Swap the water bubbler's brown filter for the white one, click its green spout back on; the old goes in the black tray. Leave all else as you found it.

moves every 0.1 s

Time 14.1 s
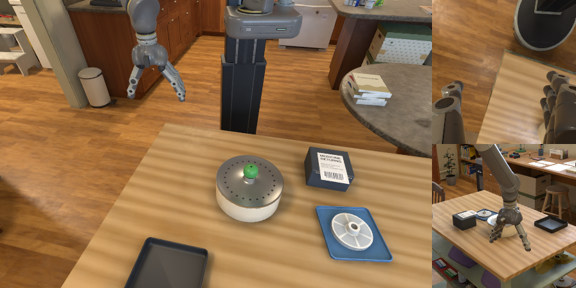C541 R447604439500600500600500504152t500408676i530590678m500590678r470590678e484454483

hold
B505500500
B518500500
B532500500
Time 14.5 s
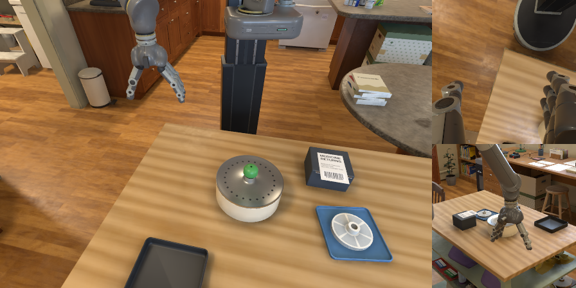C541 R447604435500600500600500504152t500408676i530590678m500590678r470590678e484454479

B537500501
B532500501
B518500500
hold
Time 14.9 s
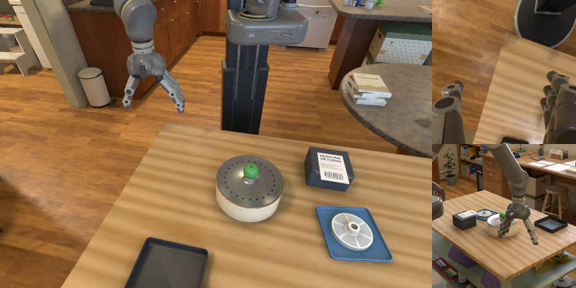C541 R448604422500600501600500504152t500408676i530590678m500590678r470590678e485454466

hold
hold
hold
hold
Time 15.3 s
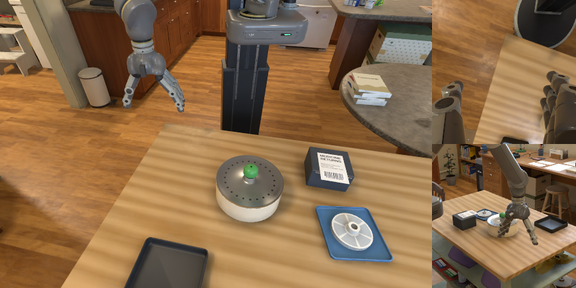C541 R448604423500600500600500504152t500408676i530590678m500590678r470590678e484454466

hold
hold
hold
Ri500501500r500501500
Ri500508497r500508497
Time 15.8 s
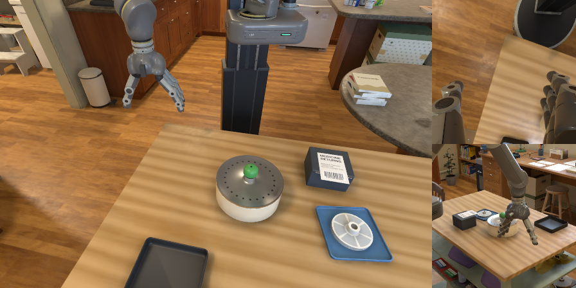C541 R448604423500600500600500504152t500408676i530591678m500590678r470591678e484454466

Ri500517491r500517491
Ri500528483r500528483
Ri500523485r500523485
Ri500517488r500517488
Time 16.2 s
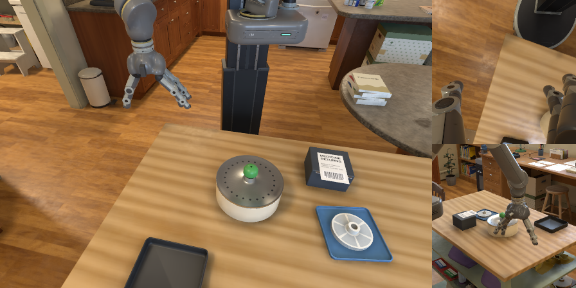C541 R448604423500600500600500504152t500407676i530616664m500590678r470616664e484454466

Ri500508493r500508493
hold
Ri500502498r500502498
R502500498t500506500m500494500
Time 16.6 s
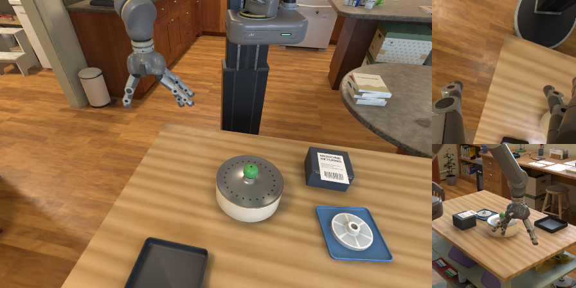C541 R448604423500600500600500504152t500407676i530624657m500590678r470624657e484454466

R508499493500501500500t500512500m500488500
R517498486500503500500t500511500m500489500
R528497477500503500500t500510499m500490499
R536497471500503500500t500508499m500490499
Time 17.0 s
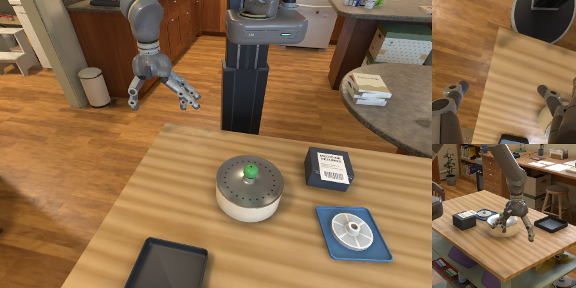C541 R455603417500600500600500501133t500420676i530624657m500576678r470624657e488453463

R540497468500503500500t500507500m500489500
R541497468500503500500t500506500m500488500
R541497468500504500500t500507500m500488500
R540497467500504500500t500507500m500488500
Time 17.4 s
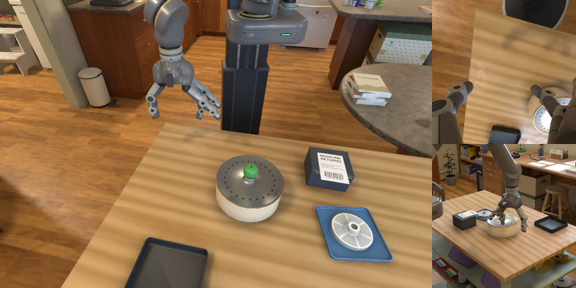C541 R473602403500600500600500495110t500428676i530624657m500562678r470624657e497452454

R540496467500503500500t500508499m500488500
R540496467500503499500t500508499m500488500
R540497467500504499500t500509500m500488500
R540497467499504500500t500509500m500488500
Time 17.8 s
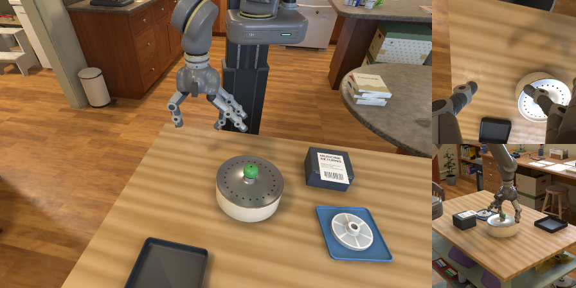C541 R490600388500600501599500489087t500437676i530624657m500547678r470624657e506453446

R540497467499503500500t500510500m500495500
R541496467500503500500t500510500m500495500
R540497468500503500500t500510500m500497500
R539497468500503500500t500512500
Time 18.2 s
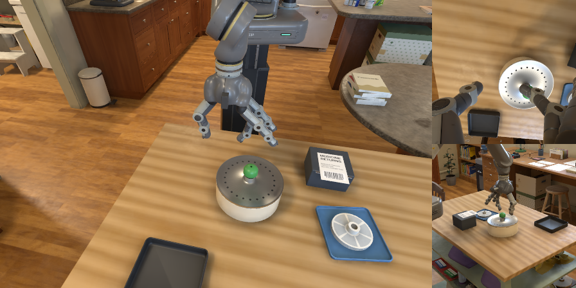C541 R508599373500600500599501484069t500448676i530624657m500540678r470624657e516455437

R537497470499503499500t500512500
R534497473499503499500t500504500i500499501m500491499r500499501
R524498481500503500500t500501500i500501500m500499500r500501500
R514499489500502500500t500503500
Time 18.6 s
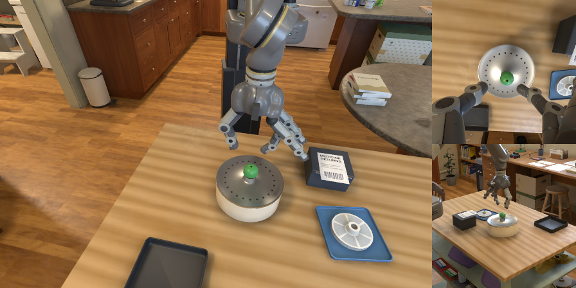C541 R522598361500600501598500479055t500456676i530625657m500535678r470625657e523459431

R505500495
R500499499
hold
hold
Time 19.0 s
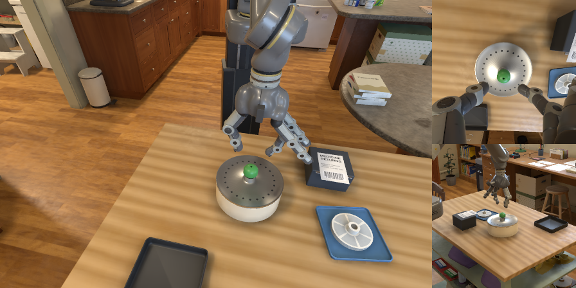C541 R524598360500600500598500478055t500459676i530624658m500538678r470624658e523459431

R500507499i500501499m500499500r500501499
R499515497t500507499i500499500m500490498r500499500
R499524497t500504500i500501499m500497500r500501499
R500529498t500508499i500501499m500489498r500501499
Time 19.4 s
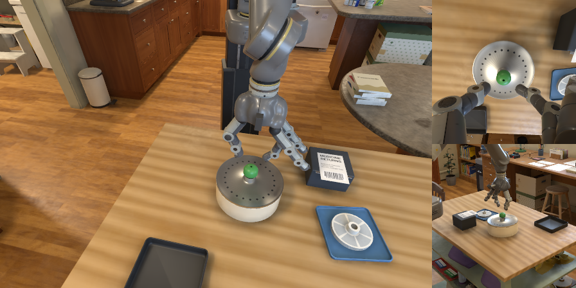C541 R523604359500600500598500478046t500463676i530621660m500532677r470621660e523463427

R500528499t500501500m500502501
R500524500i500504496r500504496
R500518501
R500511501
